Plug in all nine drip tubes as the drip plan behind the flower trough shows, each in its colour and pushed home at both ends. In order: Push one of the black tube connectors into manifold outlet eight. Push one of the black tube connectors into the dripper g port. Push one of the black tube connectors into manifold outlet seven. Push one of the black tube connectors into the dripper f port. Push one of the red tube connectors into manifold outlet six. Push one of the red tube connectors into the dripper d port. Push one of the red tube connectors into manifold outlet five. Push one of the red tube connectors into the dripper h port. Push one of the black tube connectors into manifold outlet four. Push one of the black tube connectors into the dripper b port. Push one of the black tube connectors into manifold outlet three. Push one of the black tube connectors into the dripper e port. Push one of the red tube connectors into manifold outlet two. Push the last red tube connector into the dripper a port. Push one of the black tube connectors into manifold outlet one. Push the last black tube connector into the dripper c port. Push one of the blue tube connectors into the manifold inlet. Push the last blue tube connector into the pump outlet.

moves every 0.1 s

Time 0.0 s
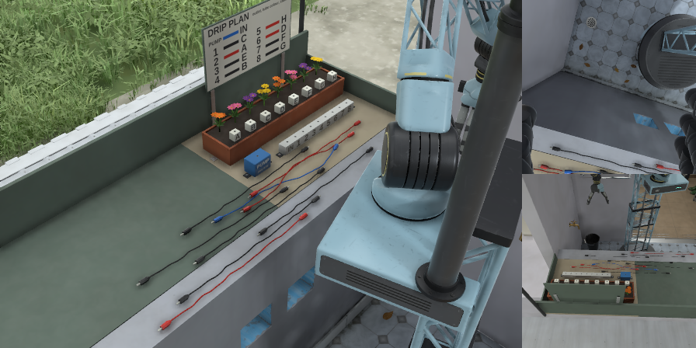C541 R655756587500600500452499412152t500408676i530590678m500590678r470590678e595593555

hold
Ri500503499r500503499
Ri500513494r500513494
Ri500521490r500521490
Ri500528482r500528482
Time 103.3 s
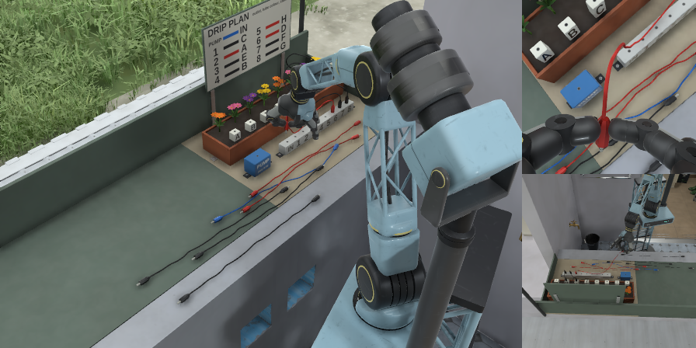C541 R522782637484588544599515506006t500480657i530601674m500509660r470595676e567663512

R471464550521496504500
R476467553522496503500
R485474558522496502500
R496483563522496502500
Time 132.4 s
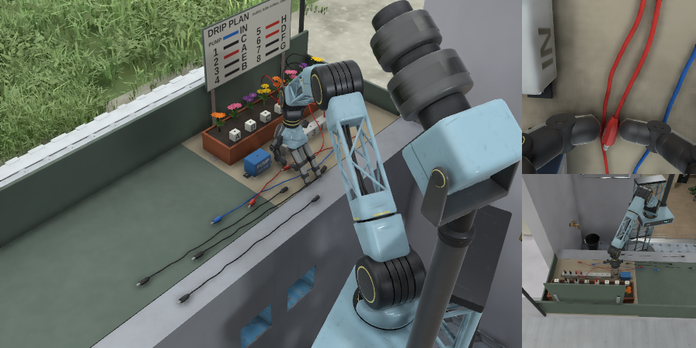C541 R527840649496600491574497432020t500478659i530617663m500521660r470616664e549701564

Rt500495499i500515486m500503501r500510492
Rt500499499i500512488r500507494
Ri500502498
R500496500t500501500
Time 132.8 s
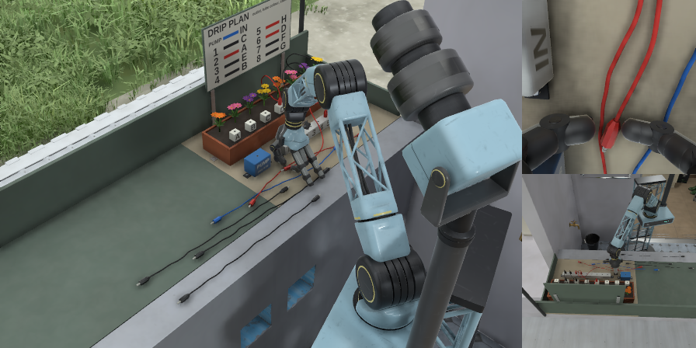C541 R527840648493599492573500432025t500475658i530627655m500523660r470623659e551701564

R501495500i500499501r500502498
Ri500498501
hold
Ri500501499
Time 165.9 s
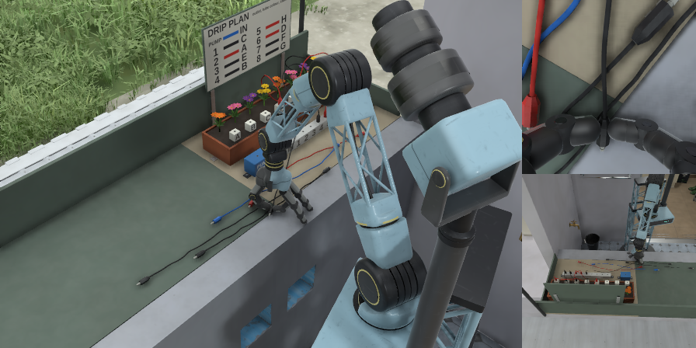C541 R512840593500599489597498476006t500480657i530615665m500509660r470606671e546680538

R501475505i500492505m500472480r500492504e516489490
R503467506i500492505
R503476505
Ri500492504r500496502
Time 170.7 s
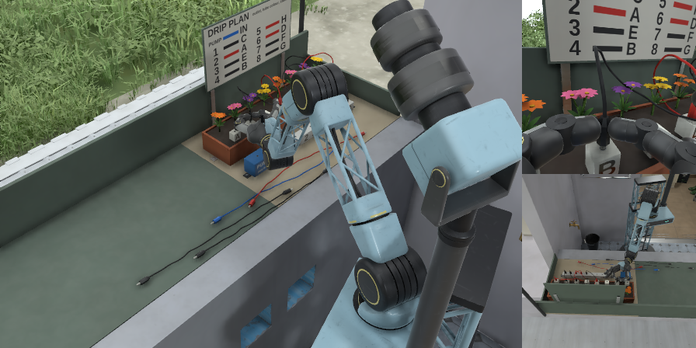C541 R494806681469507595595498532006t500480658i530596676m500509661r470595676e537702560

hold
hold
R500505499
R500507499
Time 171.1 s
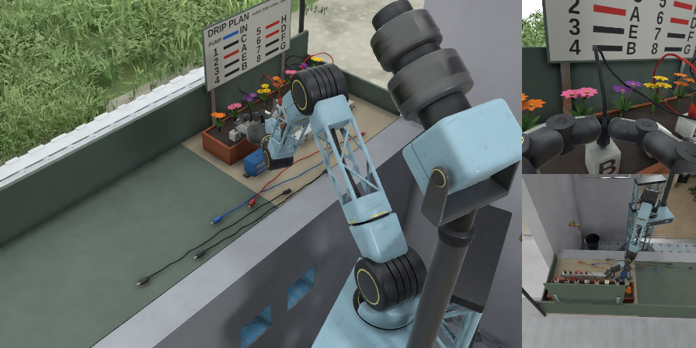C541 R494806681469506595595499532006t500480658i530596676m500509661r470595676e537702560

R500509500
R500510499
R501511499
R500512500
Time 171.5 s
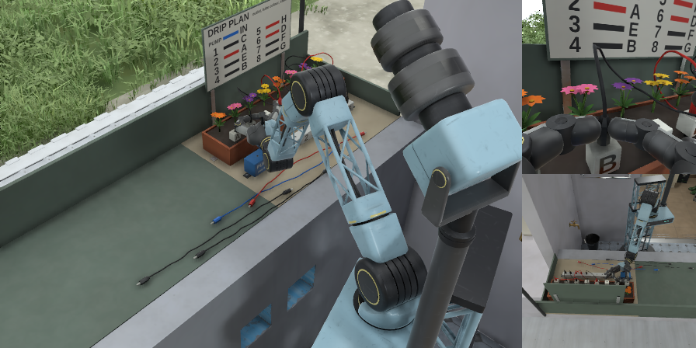C541 R494808680469506595595499532006t500480658i530596676m500509661r470595676e537703561

hold
R500508499
hold
hold
R500503499
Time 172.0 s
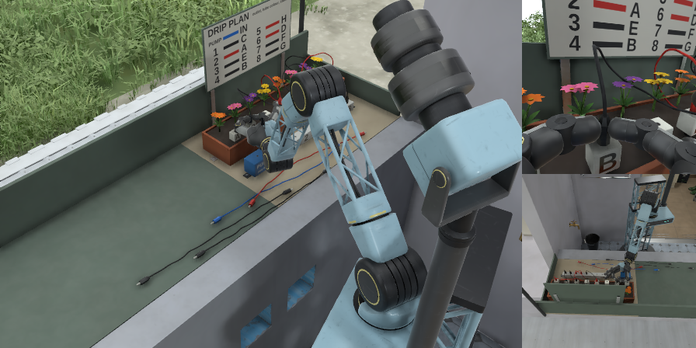C541 R494808681469506595595499532006t500480658i530596676m500509661r470595676e537704562

R500499500
R500498500
hold
hold
R500500500
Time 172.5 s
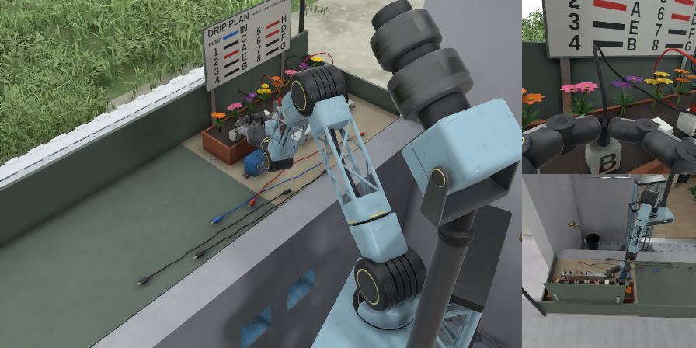C541 R494808681469507595595498532006t500480658i530596676m500509661r470595676e537703561

R500502500t500514493i500499501m500478485
Rt500505498i500499500m500492496
R500501500t500499500i500500499m500499500
Ri500501500m500501500
R500500500t500499500i500501500
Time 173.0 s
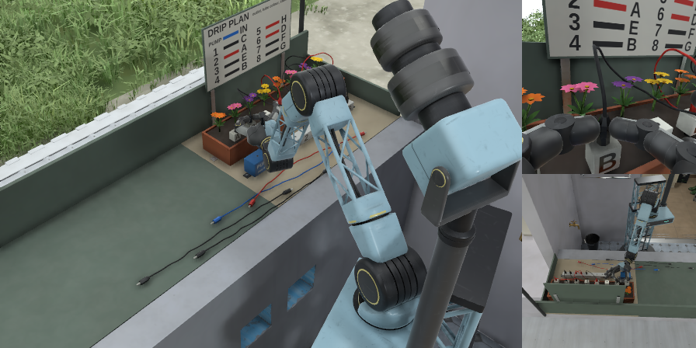C541 R494808681469507595595498532009t500478658i530596675m500510661r470595676e537703561

R500499500t500499500m500501500
R501498498t500497500m500502500
R504496490t500493500i500509495m500508499r500510495
R507492480500500499500t500492500i500517491m500512499r500517491
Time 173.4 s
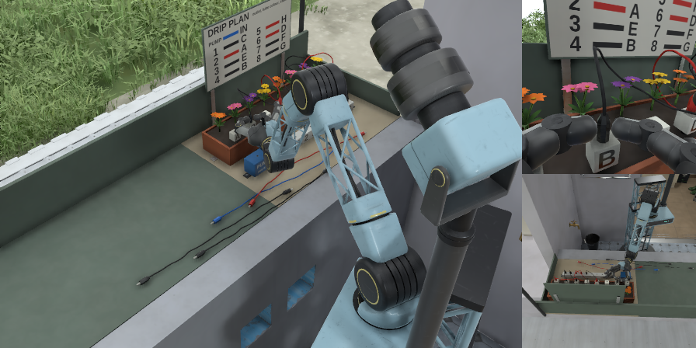C541 R495807678469507595595498532016t500475658i530599674m500515661r470599675e537702560

R509488474498498496500t500496500i500520488m500510499r500521487
R509484474495497492500t500500499i500517488m500505500r500519487
R508483480492495487500t500503500i500512491m500501500r500512491
R505483485490493482500i500509493r500509493
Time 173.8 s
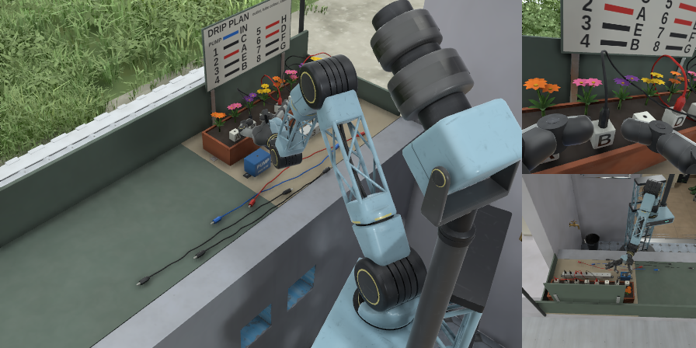C541 R498801668465519592592488537025t500473657i530621660m500522660r470621661e541690550

R504483488489492479500t500503501i500506495
R505483488488492478500r500503497
R504482488489492477500t500502500
R505482488490493477500i500503497
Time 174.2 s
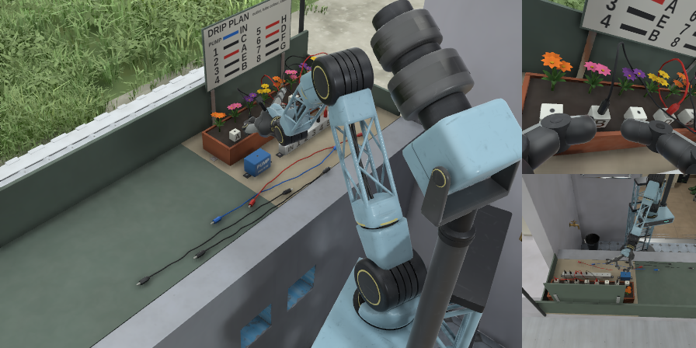C541 R500795663465543583579467551023t500476658i530622660m500522660r470622660e547678536

R508483488491493477500r500504496
R510485487492492477500
R515489488493491477500
R518494489494491477500
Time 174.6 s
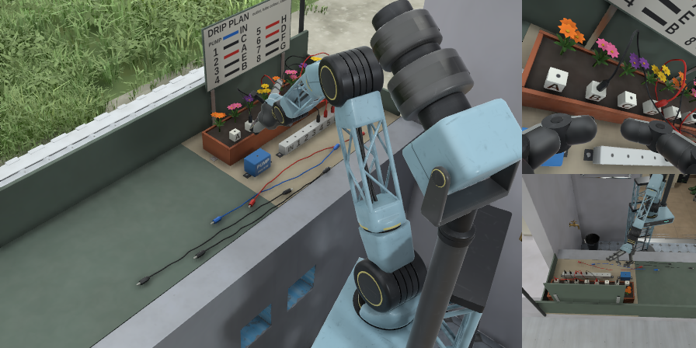C541 R505790657473562574558450564022t500476658i530622659m500522660r470622660e550671524

R521498491495490477500
R522502491496489477500
R524506492496487478500
R525507492497486479500
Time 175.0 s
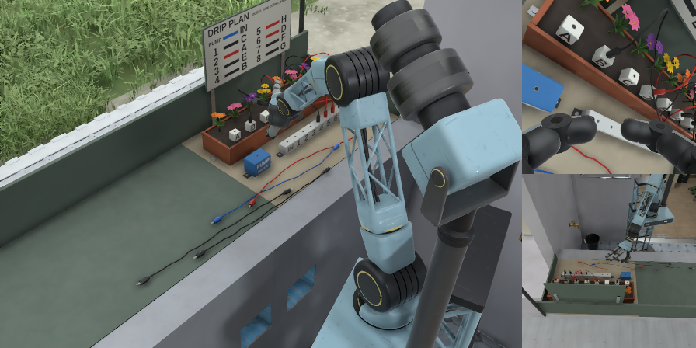C541 R515791653483573566528439574022t500476658i530622659m500522660r470622660e553668521

R528509494497485480500
R527511493496484482500
R528512495495484484500
R528512495495484485500e523501510
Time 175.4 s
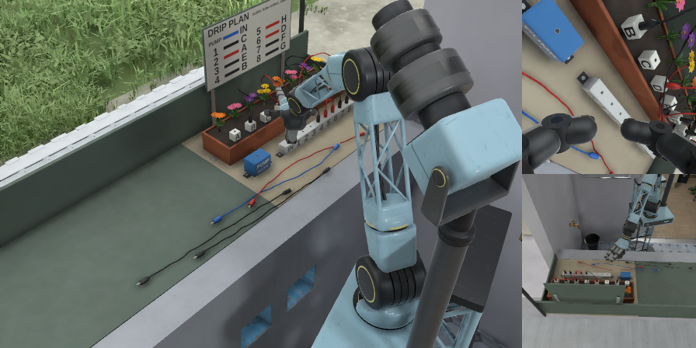C541 R527796650488580559494441580022t500476658i530622659m500522660r470622660e562668524

R527513495494484487500e520502510
R526514495493483488500e522503511
R531515497492483488500e523505514
R533517497491482488500e522506516
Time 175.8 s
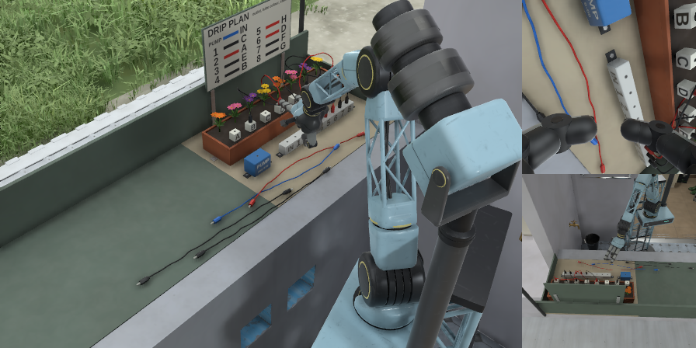C541 R539802648490588547463453580022t500476658i530622659m500522660r470622660e571669528

R533520496489481489500e522509519
R535523495487481489500e523512522
R536526496486482488500e521515526
R535530496485484488500
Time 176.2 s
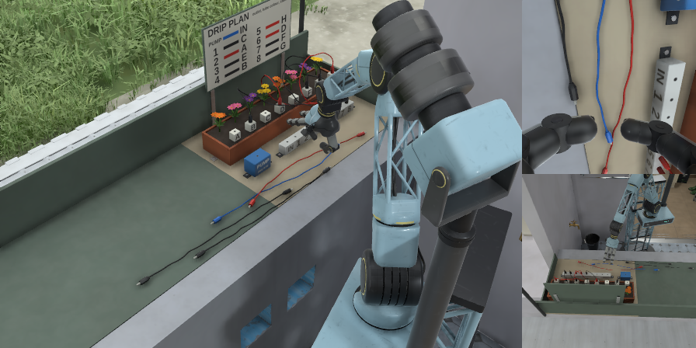C541 R554812645495596528436475573022t500476658i530622659m500522660r470622660e580674537

R529535497485485489500
R519540499486487490500
R510540500489490491500
R503533500493494494500
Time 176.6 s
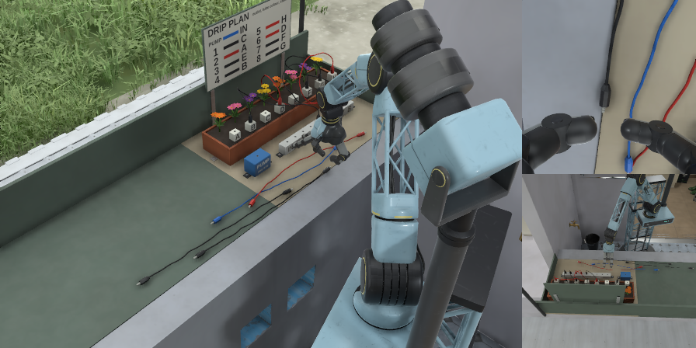C541 R561828644504599509422498563022t500476658i530622659m500522660r470622660e582684551

R500521499497498496500
R499509499
R499502500
hold
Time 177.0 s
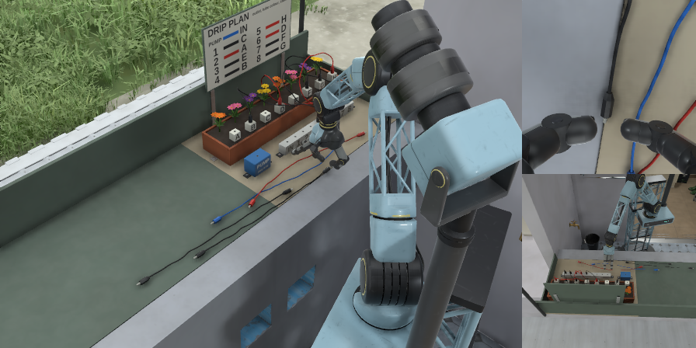C541 R561832644507599508422500563022t500476658i530622659m500522660r470622660e580687555

hold
R498508495500505500500
R497516491500509501500
R497518493500507501500
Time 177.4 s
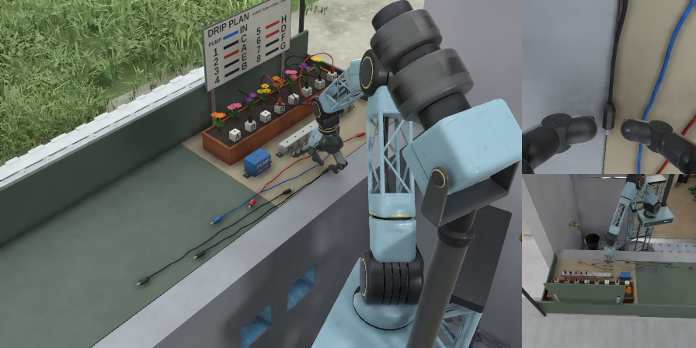C541 R560836642506600507427500569022t500476658i530622659m500522660r470622660e578687556

R500514497500503500500
R500510499
R499508500
R500506500
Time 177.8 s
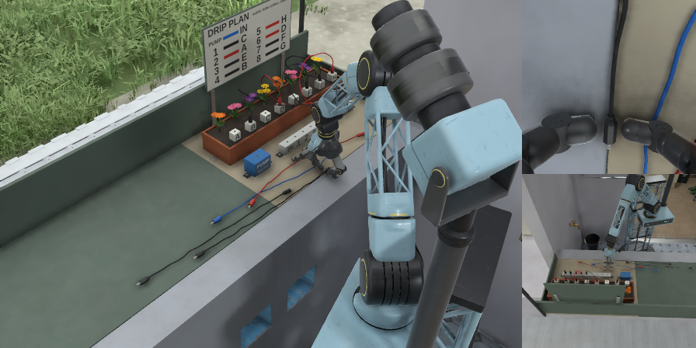C541 R560841642507600507428500570022t500476658i530622659m500522660r470622660e577689558

R500505500
hold
Ri500504496
Rt500501500i500502497m500498500r500503497
Rt500504500i500502498m500495500
hold
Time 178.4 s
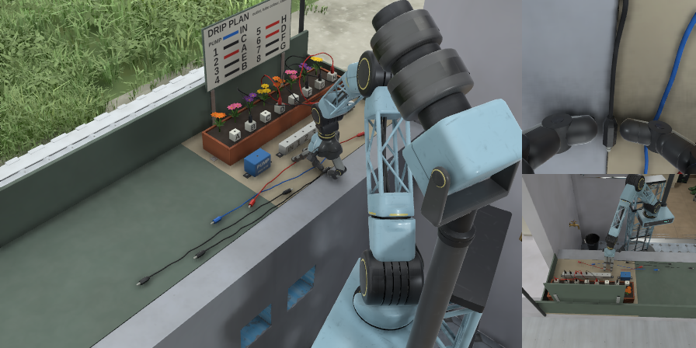C541 R560841642506599508428499569020t500477658i530623659m500520660r470621660e577690558

Rt500504500m500495500
Rt500503500m500495500
Rt500503500m500495500
Rt500498500m500500501
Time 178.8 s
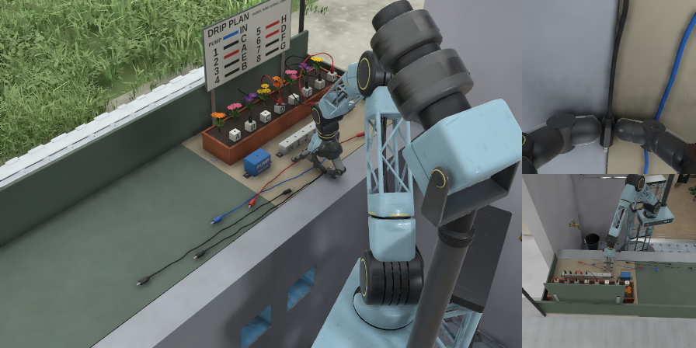C541 R560841642506600508428499569011t500480658i530623659m500515660r470621660e577690558

Rt500505497i500500499m500490495r500502498
Rt500512493i500497503m500480488r500498501
Rt500517490i500493506m500474482r500495504
Rt500517491i500490508m500475483r500493505
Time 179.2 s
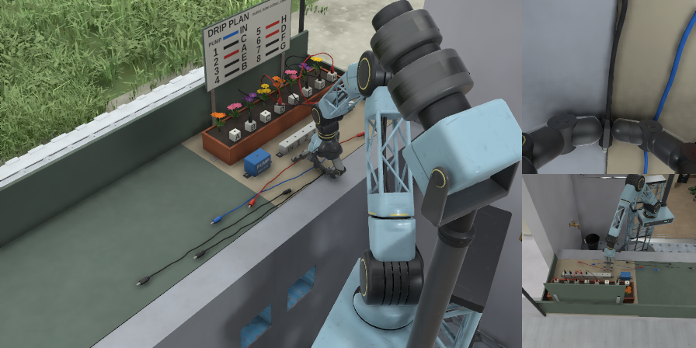C541 R560841642506600508428499569007t500482656i530622660m500512659r470616664e577690558

Rr500495504
Ri500490508r500496503
Rt500516491m500474483r500497502
Ri500491506r500497502
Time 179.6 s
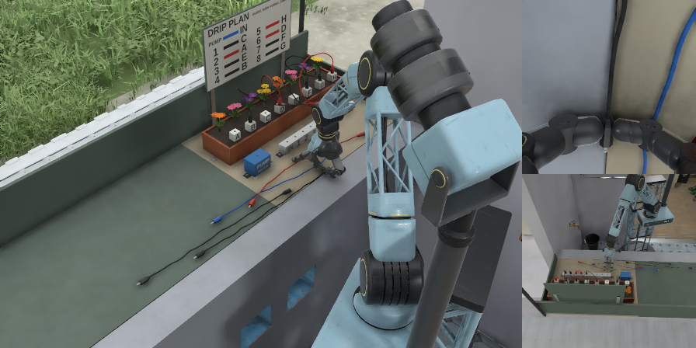C541 R560841642505599509428498569007t500483657i530619662m500512659r470612668e578690558

R501500499i500490508
R501492499499500499500t500517491r500496502
R501482499501501499500
R501477499507504502500i500492505r500496502
